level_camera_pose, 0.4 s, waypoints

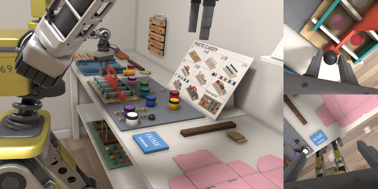R 145 79 648, 0 100 0, 4 0 -100, 110. L -192 420 1372, 0 100 0, -60 0 -80, 34. Base. Camera 487, 2 37 93, 100 -6 0
R536520412500600500504500400110 L452605593500600500440500420034 B500500500

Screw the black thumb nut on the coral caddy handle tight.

L452605593500600500523500403034
